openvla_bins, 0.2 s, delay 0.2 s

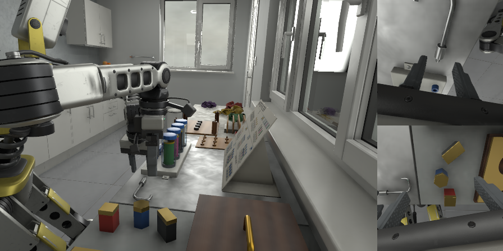R -86 87 631, -3 97 24, 7 24 -97, 110. L -159 148 870, 0 89 46, -99 -7 15, 44. Base. Camera 420, 3 -97 -24

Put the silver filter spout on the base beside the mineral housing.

128 128 128 128 128 128 255 128 128 128 128 128 127 103 128 128 128
